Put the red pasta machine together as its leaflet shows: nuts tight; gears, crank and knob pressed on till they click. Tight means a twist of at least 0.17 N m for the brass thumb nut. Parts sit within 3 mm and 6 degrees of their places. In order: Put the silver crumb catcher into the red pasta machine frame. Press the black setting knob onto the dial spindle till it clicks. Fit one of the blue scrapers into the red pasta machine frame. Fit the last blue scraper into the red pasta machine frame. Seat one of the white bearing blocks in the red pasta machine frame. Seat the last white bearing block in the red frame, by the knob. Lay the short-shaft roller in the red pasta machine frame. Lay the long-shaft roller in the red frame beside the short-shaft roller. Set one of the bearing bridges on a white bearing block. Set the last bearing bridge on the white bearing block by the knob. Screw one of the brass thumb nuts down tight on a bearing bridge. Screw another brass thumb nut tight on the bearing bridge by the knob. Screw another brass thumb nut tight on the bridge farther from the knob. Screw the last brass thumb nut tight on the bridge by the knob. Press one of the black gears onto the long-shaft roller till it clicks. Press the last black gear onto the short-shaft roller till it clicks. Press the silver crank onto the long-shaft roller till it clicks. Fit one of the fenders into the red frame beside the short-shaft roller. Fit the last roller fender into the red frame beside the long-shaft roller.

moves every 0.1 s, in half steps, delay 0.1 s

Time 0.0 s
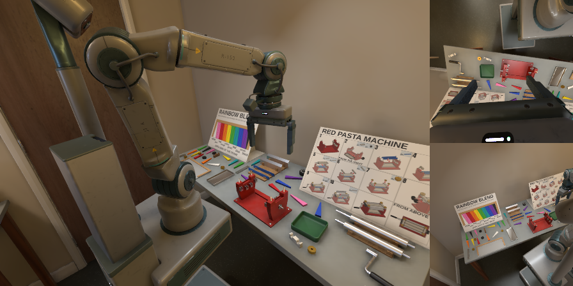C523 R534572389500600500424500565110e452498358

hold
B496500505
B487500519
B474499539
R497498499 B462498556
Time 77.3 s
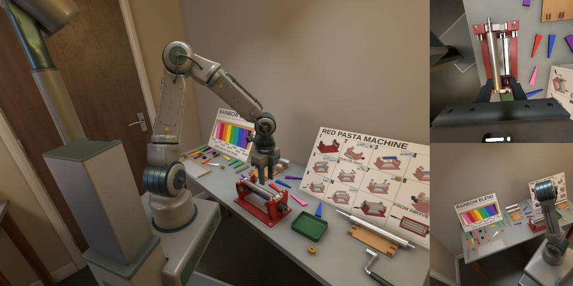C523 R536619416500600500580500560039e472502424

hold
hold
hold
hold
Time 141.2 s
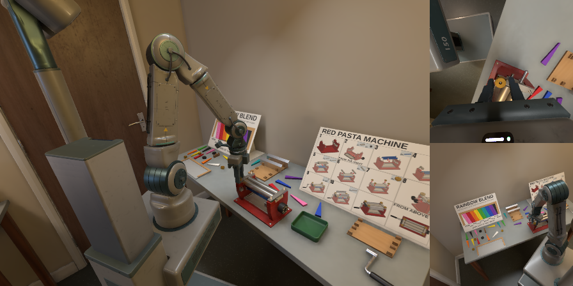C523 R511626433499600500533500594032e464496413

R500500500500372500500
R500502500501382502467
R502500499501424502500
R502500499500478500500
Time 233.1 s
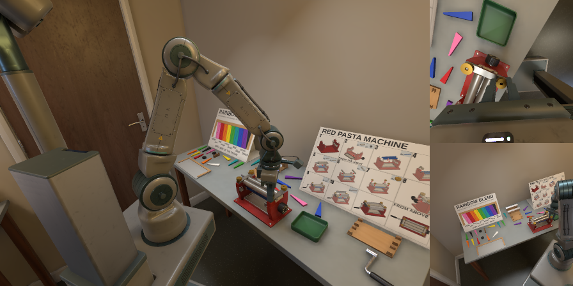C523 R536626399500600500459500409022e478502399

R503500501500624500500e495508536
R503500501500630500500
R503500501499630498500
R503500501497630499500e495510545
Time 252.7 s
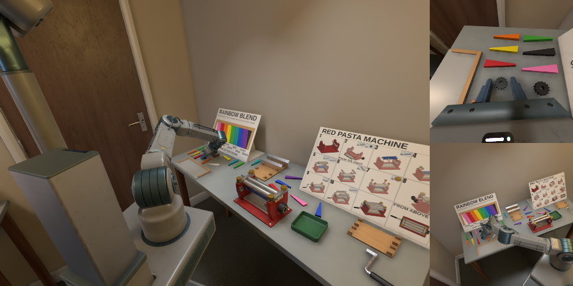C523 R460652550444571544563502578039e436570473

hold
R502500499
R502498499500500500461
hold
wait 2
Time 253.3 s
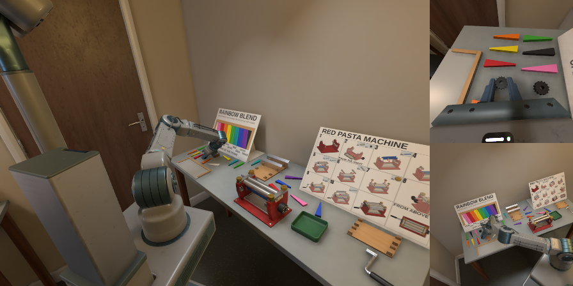C523 R461652550444571544563502578026e436570473

R500496500
R500484500
R497470499499498498500
R498464492498490496500
R502464481499478494500e501488497
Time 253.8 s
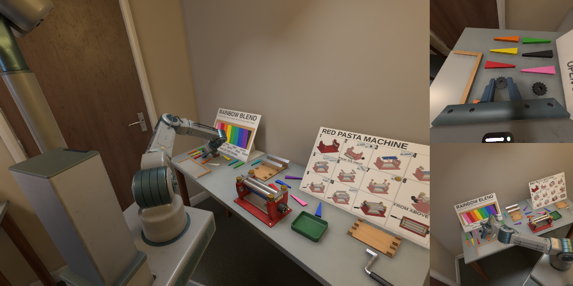C523 R461649550445571543563502578026e436568472

R508458461500454487500e506494499
R511454444503430479500
R515456433509416476500
R518466430511412477500e505492497
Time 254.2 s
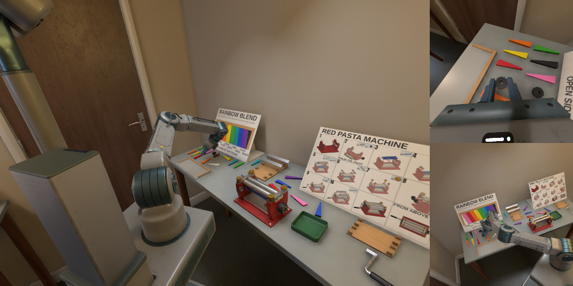C523 R461641543441576527537496593026e436565472

R518472430517412479500e495494498
R517476432520410482500e492480493
R519478433524410484500e498464490
R522480434526410490500e492464488
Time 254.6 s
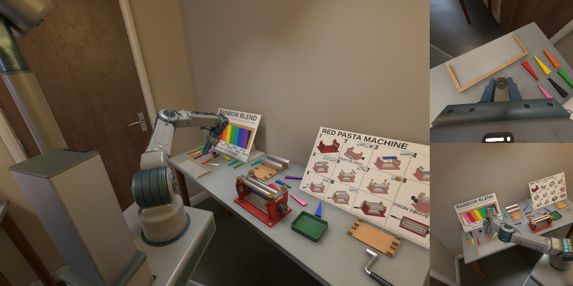C523 R465635529446584501476483596026e436562471

R518482436527410496500e489472490
R517484439527410501500e486476489
R517484439527410505500e490474489
R519486438527410509500e494472487
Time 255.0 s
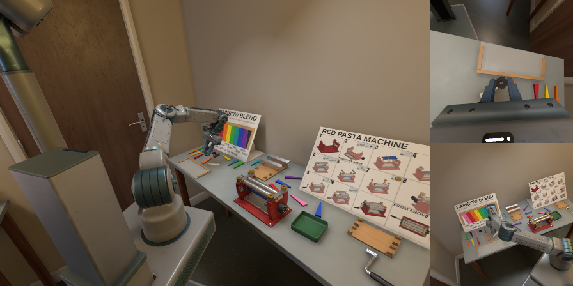C523 R469631518453587487430471565026e434556469

R519486438525410515500e501472488
R519486438521410517500e504474489
R520486440517412521500e508476489
R520488440514412524500e511478490
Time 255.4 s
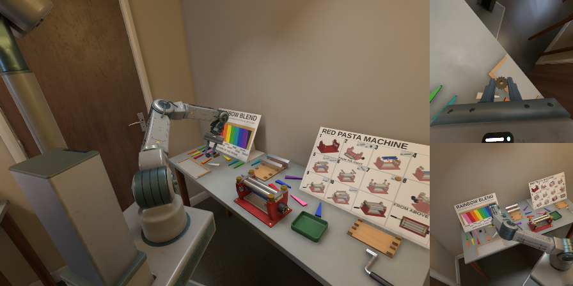C523 R473628504459587474410457497026e434550466

R522488439510410526500e510482493
R521488437506410526500e505482491
R521488437499410527500e501484493
R522490439496410529500e496484491
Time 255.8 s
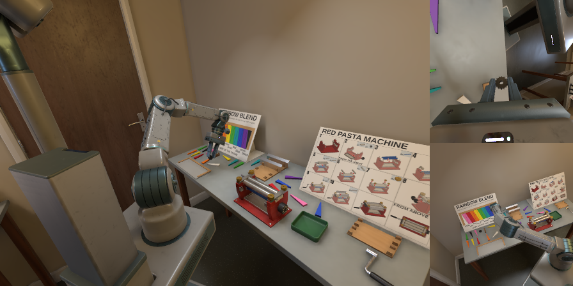C523 R478625492466583456438445444026e436545464

R525490441492410526500e487484491
R527490441490412525500e479484488
R530490442484412523500e468480484
R532492443483410519500e462476480
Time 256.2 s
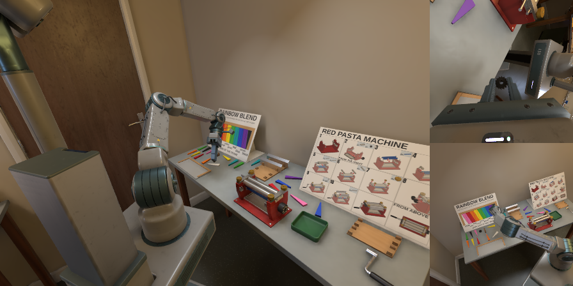C523 R483624479486576436493435424026e434542462

R533494444478410515500e453472476
R533494444477410513500e460460466
R537494447476410509500e479442455
R540496450476410505500e492432446
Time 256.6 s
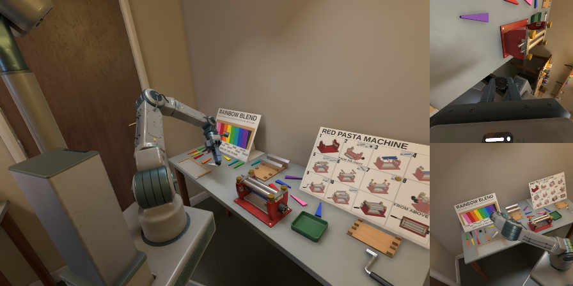C523 R490622468521566428544427447026e426536457

R542498453476410500500e486440447
R541502456475410499500e464458453
R544506457476410496500e442478461
R545512459479416492500
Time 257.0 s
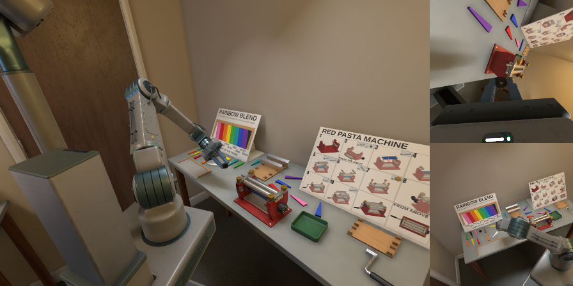C523 R498622458562554444564423496026e423525447

R539518466486434493500
R531518476491456495500
R518512487496478497500
hold
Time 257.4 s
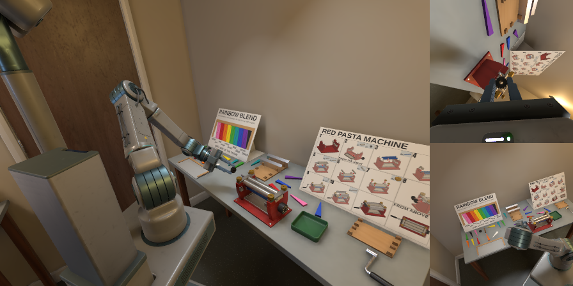C523 R506625451584546473553423534026e411527445

R501500497
hold
hold
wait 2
R505508502498498501500
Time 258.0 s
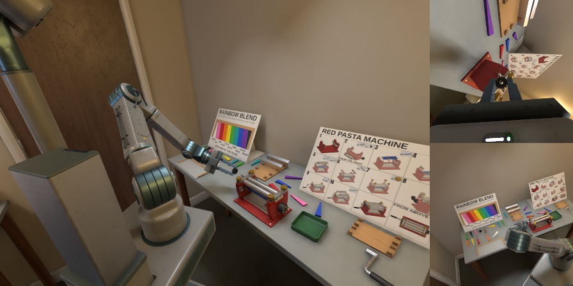C523 R507625450586546476552422536026e409528445

R509516505
R515522508497498499500
R520522508498498501500
R521520503498498501500
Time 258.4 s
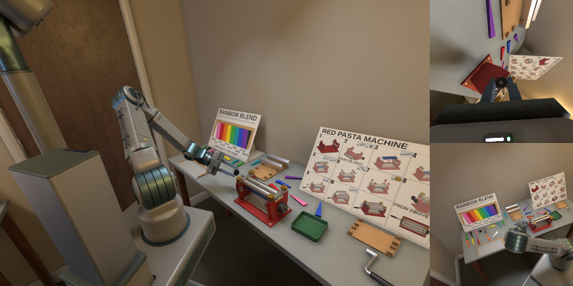C523 R509629452586545476551423538026e409531448

R522514496
R526508481
R527502469e493524512
R525500468
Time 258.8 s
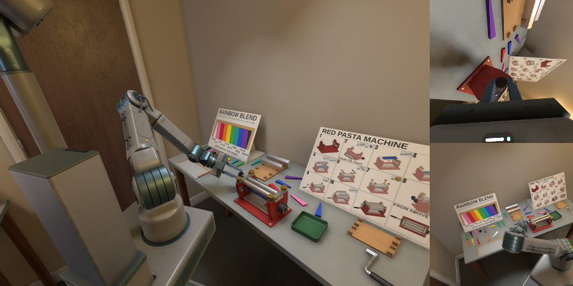C523 R515631450586545476551423539026e410536452

R517500476
R511500486
hold
hold
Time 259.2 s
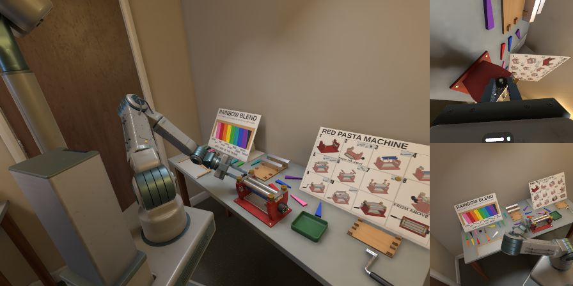C523 R518631445586546476551423539026e409540454

hold
R502500499
R503500496
R506500493
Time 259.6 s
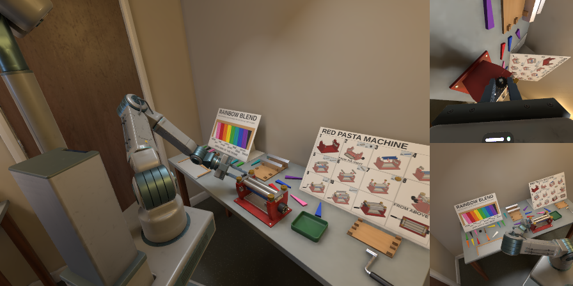C523 R518631445586545476551423539026e409540454

R508500489
R506500490
R506500490
hold
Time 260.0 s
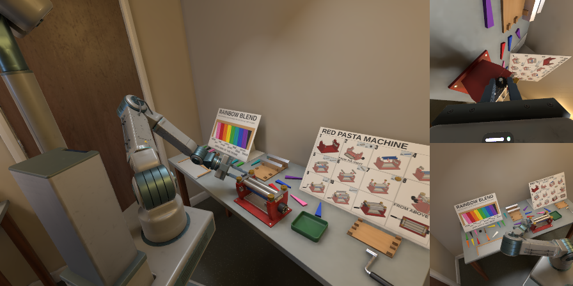C523 R518631445586546477551423539026e408541454

R506500490
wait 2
R506500493
R505500496
R500500500
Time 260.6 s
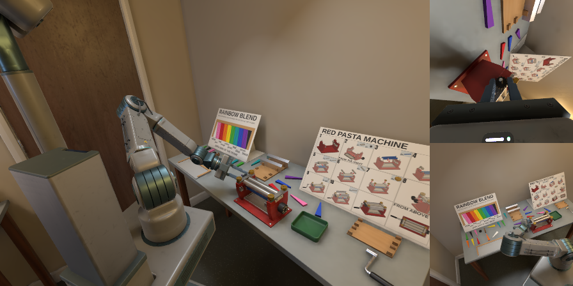C523 R518631445586546477551423539026e408541454

R496500506
R494500507
R494500510
hold
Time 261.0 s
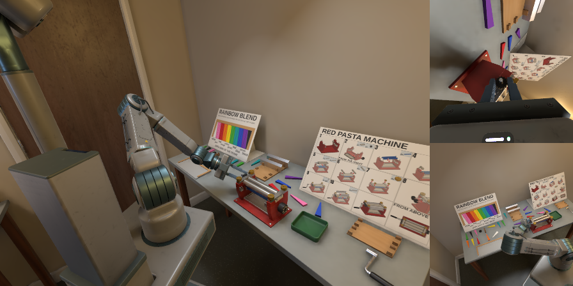C523 R518631445586545476551423538026e409539454

hold
R497500504
R498500501500498500510
R498500501500498500507
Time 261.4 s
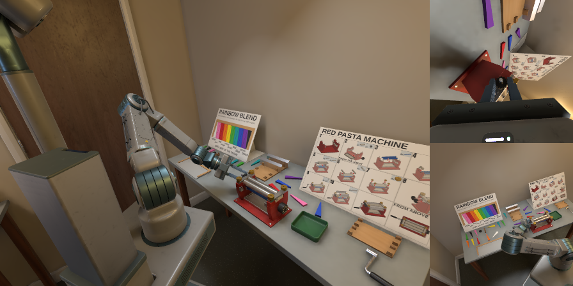C523 R518631445586545476552423538031e410539454

R500500500
R502500499
hold
hold
R502500499
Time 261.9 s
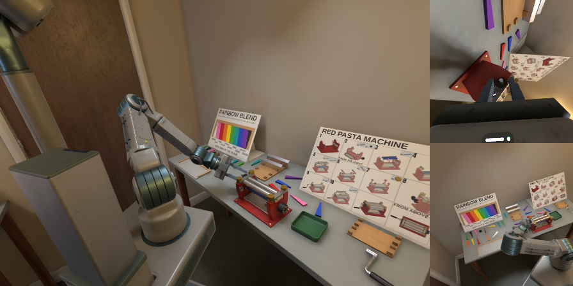C523 R518631445586545476551423539033e409540454

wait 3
R494496501
R486492502
R477488507
R473488508501502502500
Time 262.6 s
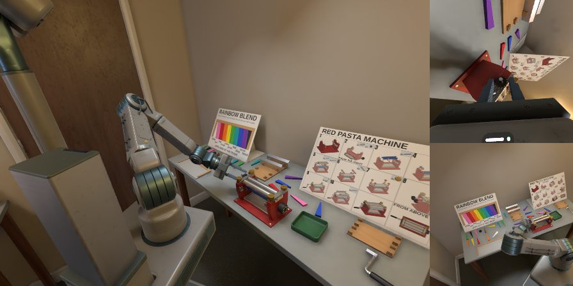C523 R517630446586545476551423539033e409538453

R470486516504504503500
R467486529507508506500
R453488560517518512500
R442488592528530518500e558440468
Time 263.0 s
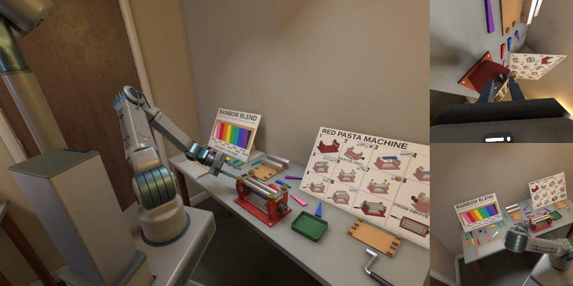C523 R511628449584548475554423536033e411530447

R440492615540536523500e559456479
R445500626545538525506e556476496
R451506634550538525500e551494509
R457508638551538524500e542506518
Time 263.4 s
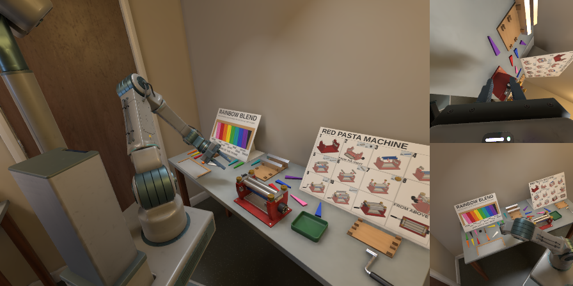C523 R499626470570566472569428503039e422520443

R459510641554534521500
R462512644555532518500
R468516646556528515500
R471516649559526512500
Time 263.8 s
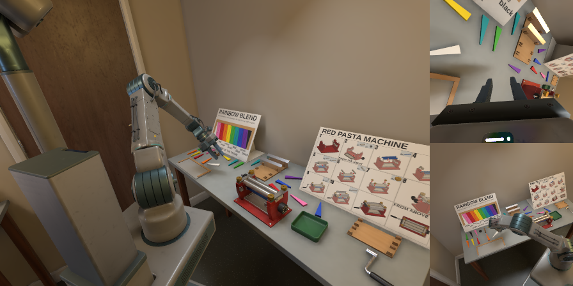C523 R489628498553583484575446462039e429523447

R473518648561524507500e490544536
R473520648559522503500e477554540
R477524648558518497500
R483528645556516493500
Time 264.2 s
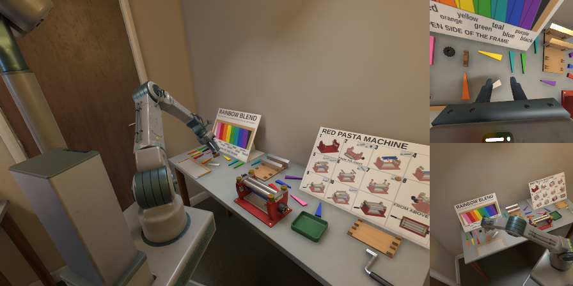C523 R483631528546588510568472432039e428531454

R484540638553512490500
R482546626548508488500
R487550595536504487500
R493544559524502491500
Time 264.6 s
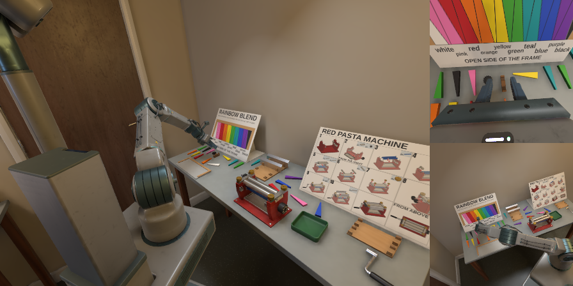C523 R479638556553578535560495420039e421549464

R499530527
R502514510505500497500
hold
hold
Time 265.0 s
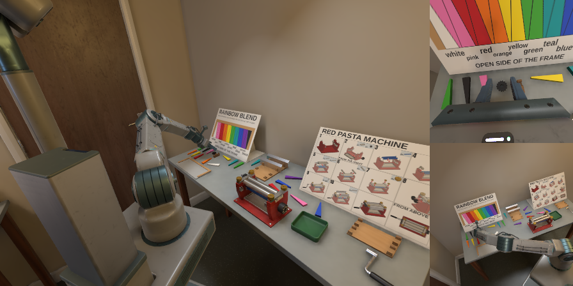C523 R478644563556571542559502419039e418560467

hold
R503508501
R501518502
R501530502
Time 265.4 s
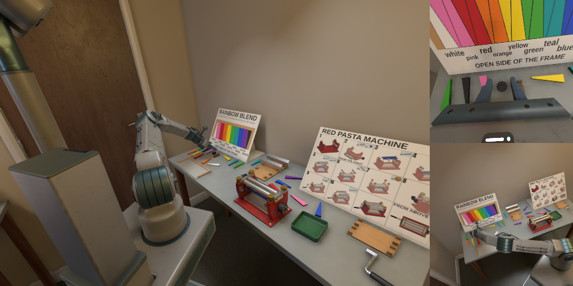C523 R478645564556571542559502419039e417561467

R500536500
R500532500
R498520501
R498510501
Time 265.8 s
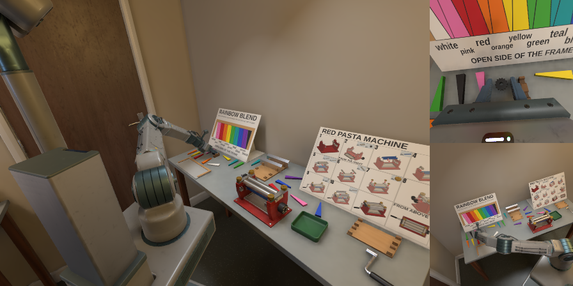C523 R478652564556571542559502419039e417565468

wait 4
R500502500
R500504500
R500506500
hold
R500508500
hold
hold
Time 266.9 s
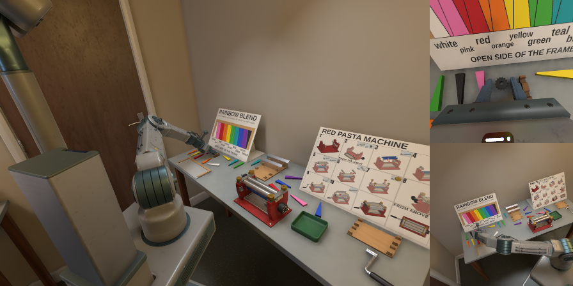C523 R478652564557571543559502419039e417567469

R500502500e496504500
R500500500501500502461
R500498500
hold
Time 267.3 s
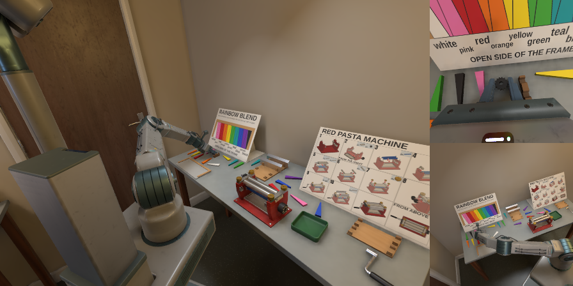C523 R478652564557571542559501419028e416567469

hold
R500496500
R502484499
R504468498
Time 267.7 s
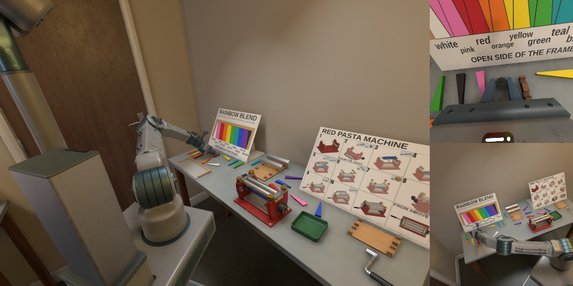C523 R478652564556571543559502419025e416567469

R503452492496500502500
R501440479492500502500
R503422450482500504500
R503410419472498507500
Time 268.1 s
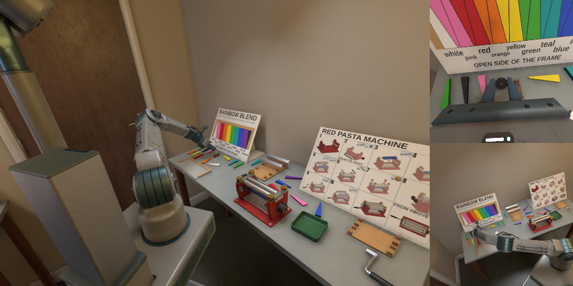C523 R478641561556573540559500419025e417559467

R509416387461498507500
R509434365452496507500e525394441
R510454353446492503500e520412444
R511464346443488501500e513428447
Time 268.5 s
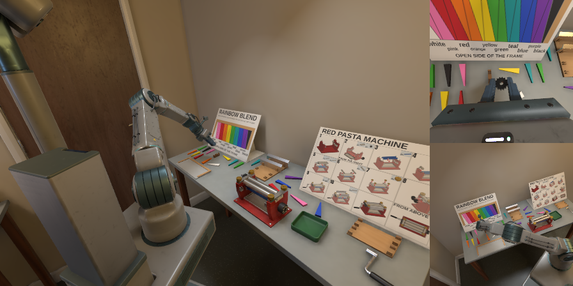C523 R480626538551583520562480424025e422536456

R517474344440486495500
R517480344440484491500
R518486343440482486500
R523488343441478484500e477472465
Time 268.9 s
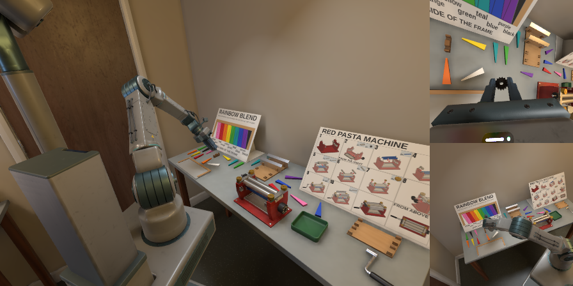C523 R484621507555583493568451445025e423523446

R528494345441474479500e465482468
R530498349442472476500e458490473
R533502349445468473500e450502479
R537506354449466471500
